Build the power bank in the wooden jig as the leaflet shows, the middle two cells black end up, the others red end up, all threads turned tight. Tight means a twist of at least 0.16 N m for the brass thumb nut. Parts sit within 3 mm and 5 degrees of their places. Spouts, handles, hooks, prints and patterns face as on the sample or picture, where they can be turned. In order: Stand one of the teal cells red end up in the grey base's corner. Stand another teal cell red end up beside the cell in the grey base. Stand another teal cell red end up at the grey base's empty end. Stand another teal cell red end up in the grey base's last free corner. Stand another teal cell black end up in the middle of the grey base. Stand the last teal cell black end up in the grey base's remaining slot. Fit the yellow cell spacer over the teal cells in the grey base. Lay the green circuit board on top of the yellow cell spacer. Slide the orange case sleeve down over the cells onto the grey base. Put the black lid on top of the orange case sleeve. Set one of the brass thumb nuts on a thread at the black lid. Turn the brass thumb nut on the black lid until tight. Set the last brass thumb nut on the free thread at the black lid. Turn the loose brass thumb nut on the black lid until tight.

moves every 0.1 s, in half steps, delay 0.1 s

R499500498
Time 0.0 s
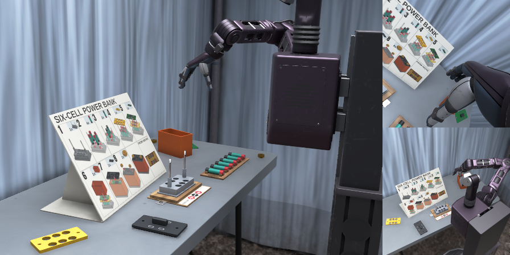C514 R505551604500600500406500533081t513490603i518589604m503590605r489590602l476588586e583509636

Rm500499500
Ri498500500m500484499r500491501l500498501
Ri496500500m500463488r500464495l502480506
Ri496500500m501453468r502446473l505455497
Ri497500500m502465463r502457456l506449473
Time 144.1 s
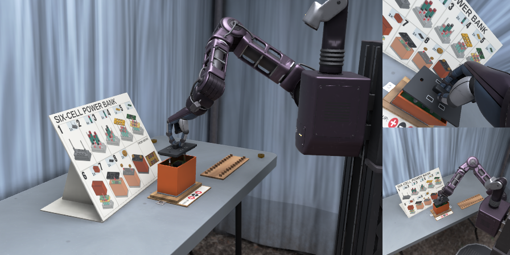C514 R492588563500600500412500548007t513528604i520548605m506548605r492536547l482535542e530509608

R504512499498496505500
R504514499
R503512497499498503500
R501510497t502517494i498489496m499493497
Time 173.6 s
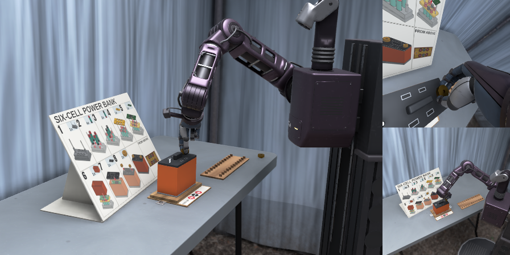C514 R498595573500600500491500600018t512524604i521555606m505555605r492534548l482534543e527510595

hold
hold
Rt501506498i499496499m500497499
R502500499500496500500t499500500i500499500m500499500
Rt500498500i500502500m500502500
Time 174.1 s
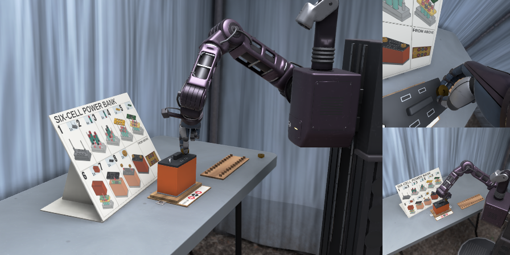C514 R498595573501600500491500600020t512523604i520556606m505556605r492535547l482535543e527510595

R502500499500490500500t500496500i500504500m500504500
R502500499500472500500i500504500m500504500e493500520
R502500499500446500500e486502542
R503498501500416500500m500501500r500500501l500499503e484500560
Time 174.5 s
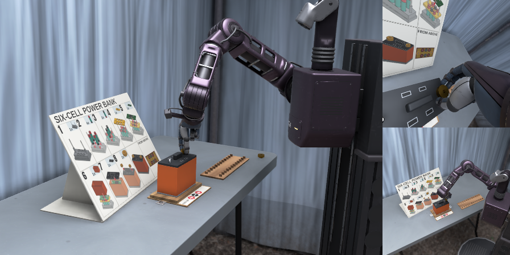C514 R498595573501600500474500597027t512520604i520560606m505560605r492535547l482535543e526510598

R503498501501396502500t501499500r500499505
R502498499501384502500r500500504
R504498499500382500500r500499503l501498503
R504500499499380498500r500500502l501499503e491508606
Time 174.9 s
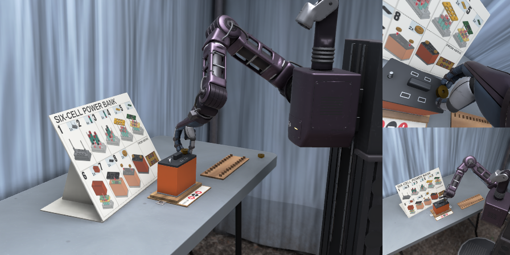C514 R498595573500600501423500563028t512519604i520560606m505560605r492534551l482534546e526508607

R502500499500380500500l501499502e486526627
R500500500498382501500r500500502l500500501e489546639
R500498500498386501500l500500501e499550633
R502498499498400501500r500500502e505548616
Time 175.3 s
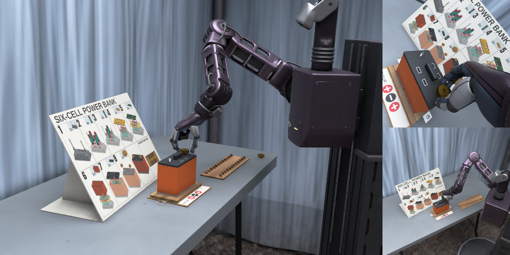C514 R499595573501600501401501490028t512519604i520560606m505560605r492534554l482532549e524511628

R500500500499422503500t500504500i499493499m500495500l500500501e508540583
R499500498500452500500
R499500498500476500500t500504500i500494500m500495500
Rt500504500i500501500m500495500
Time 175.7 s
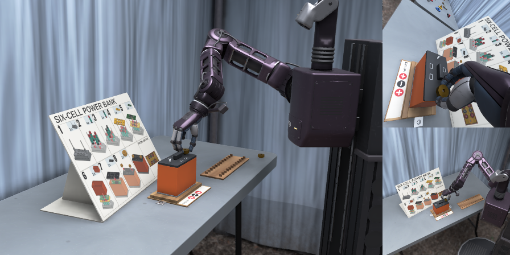C514 R498595573500600500416500445021t513522604i520555605m505556605r492534555l482532550e525518645

R504498499500496500500t500503499i500499499m500499499
R504500499500500500500t501509498i499495498m500497498r500500498l500501499
R501500497500506500500m500496498l501500498
R501500497500528500500i499494499m500495498r500500498
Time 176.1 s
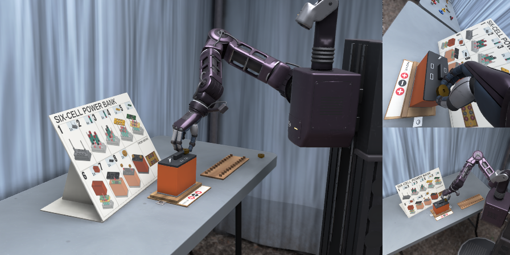C514 R498595573500600500416500445020t513523604i520555605m505556605r492534554l482533549e525519645

R501498497500554500500t501509498m500495498r500500498l501500498
R501500497500586500500r500500498l501500498
R501500497500608500500r500500498e481478400
R501500497502620499500t501510497i499494498m499494498r500500498l500500498e494450367
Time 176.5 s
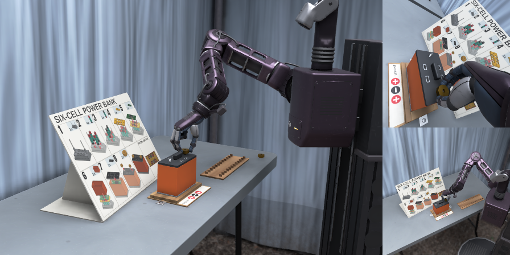C514 R498595573501600499400501491019t513523604i520555605m506555605r492534551l483533547e522518635

R501498497503622501500t501512497r500500498l500500498e510442357
R501498497503624501500t501513496i499493498m499493498r500500498e520454362
R500500500501622502500r500500498l500501498e522472378
R499498498501622502500
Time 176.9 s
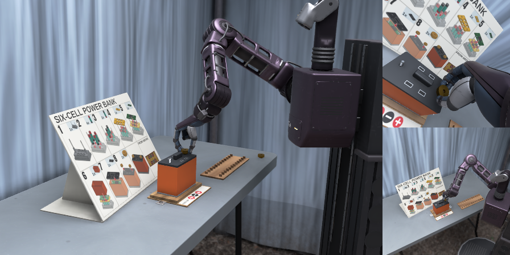C514 R498595573500600500424500566018t512523604i520554605m505555605r492534549l483533544e525509610

R502498499500620500500t502513496r499501498e508510420
R502500499500604500500e510508432
R502498499500580500500t502510497i499496499m500495498l500501500e518498440
R502498499500546500500t500503499i500499499m500498499r500500501l500501500
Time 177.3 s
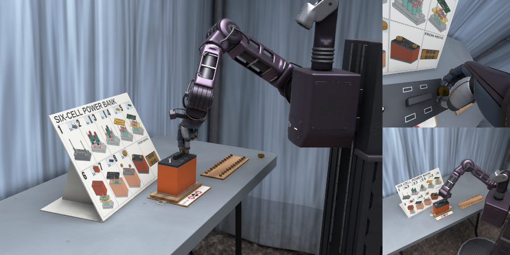C514 R498595573500600500478500598018t512524604i520554605m505555605r491535548l482534543e526510599

R502498499500516500500t500499500i500501500m500501500r501499501l500499500
R504500499500498500500t500497500i500503500m500503500l500499500
R504500499500490500500t500497500i500503500m500503500
R504500499500472500500e493500522
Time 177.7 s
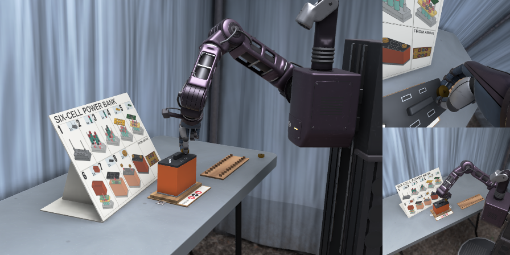C514 R498595573500600500489500599024t512521604i520557605m505558605r492534548l482533543e528510595

R503500501500446500500e486502542
R503500501500416500500i500502500m500501500r500500502l501500503e485498561
R503498501500394500500r499501504
R502498499500384500500t501499501r499500504l500501504
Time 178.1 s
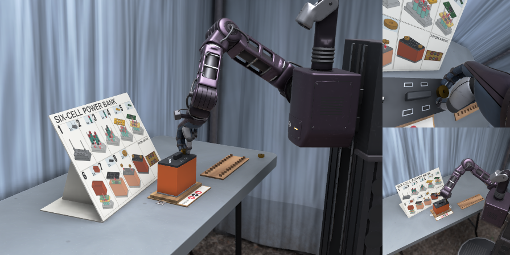C514 R498595573500600500444500583027t512520604i520559605m505559605r492534550l482533546e525509604

R504498499500382500500r500499503l500500503
R504500499500380500500r500499503l500499503e490508604
R502500499500380500500r500500502e486526625
R500500500498382501500m501500500e489546639
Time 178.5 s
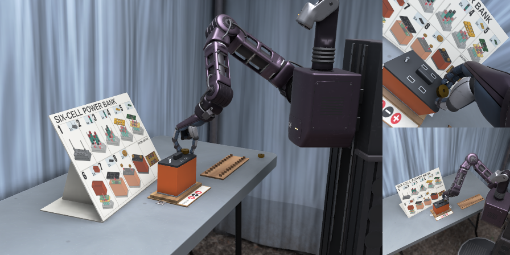C514 R499595573500600501402500519028t513519605i520559605m505560605r492533554l482533549e524509622

R500500500498384501500r500501501l500500501e500552635
R500498500498400501500e507548613
R500498500500420500500t500506500i500497501m500495500e509540584
R499498498500454500500
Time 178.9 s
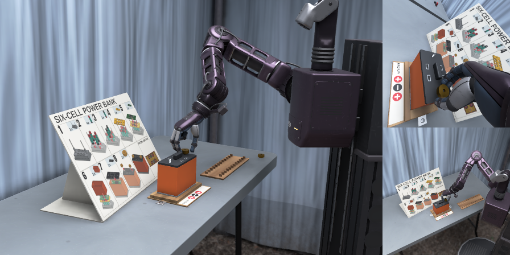C514 R499595573500600500409500459028t513519605i520559605m506559605r492534555l482533550e524516640

R500500496500478500500t500506500i500496500m500495500
R501500497500492500500i500496500m500501500
R502500499500494500500t500507498i500497499m500497499
R502500499500498500500t501512496i499495498m500494497r500500498l500500498
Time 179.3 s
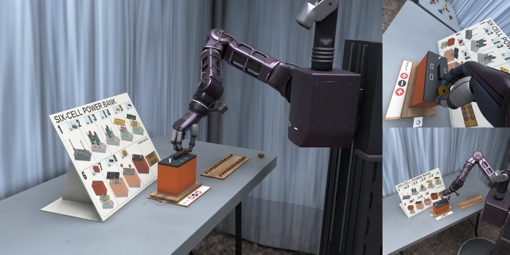C514 R498595573500600500417500444020t513524605i520556606m505557606r492534555l482533550e525519646

R501500497500506500500l501500498
R501500497500530500500r500500497
R501500497500556500500i499495499l501500498
R501500497500586500500r500500498e478496436
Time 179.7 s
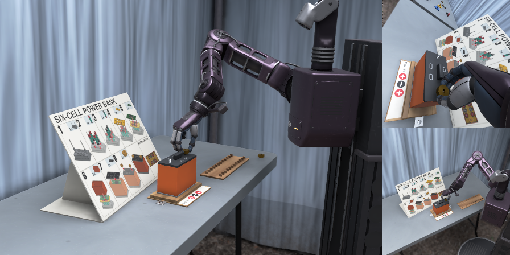C514 R498595573500600500409500459019t513524604i520556605m506556605r492534553l483533548e524519643

R502500495500606500500r500500498l500500498e481476400
R500498496502618499500t502512497i499494499m499494498r500500498l500500498e495450369
R501498497503624501500t502513496m499493498r500500498e508446358
R501498497503624501500t503515496i499493499r500500498l500500498e520454362
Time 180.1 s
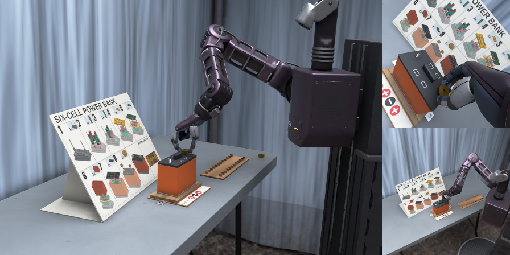C514 R498595573501600500405501530019t512524604i520556605m505556605r492534550l482533546e522512622

R499500498503624501500i499493498r500500498e523470374
R499498498501624502500l500501499
R499498498500620500500r499501499l500501499e508508420
R500500500500604500500e510508432
